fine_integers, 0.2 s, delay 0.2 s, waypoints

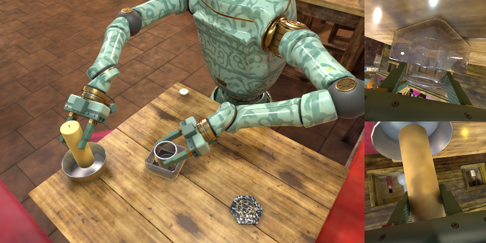R 824 72 134, 78 39 -50, -46 89 -1, 49. L 626 217 63, 84 -36 -41, 40 92 0, 67. Camera 878 628 690, -42 -55 -72, -77 63 -2
82395,7195,13388,-4988,20417,2758,4923,62569,21705,6333,4021,19610,-2662,6728

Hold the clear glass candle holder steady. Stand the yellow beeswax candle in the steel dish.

82416,7260,11298,-5013,20416,2764,3923,62528,21790,6360,4050,19741,-2688,5724
